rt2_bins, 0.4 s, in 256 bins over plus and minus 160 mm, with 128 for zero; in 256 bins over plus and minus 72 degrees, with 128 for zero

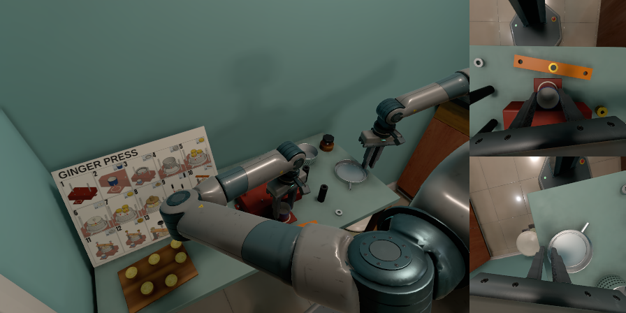R 410 -367 46, 0 0 -100, 50 87 0, 18. L 447 58 45, 0 0 -100, 0 100 0, 54. Base. Camera 52 491 841, 62 -39 -68, -56 -83 -4

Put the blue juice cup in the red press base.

0 128 129 114 128 128 128 220 127 128 121 128 128 128 153 128 128 128
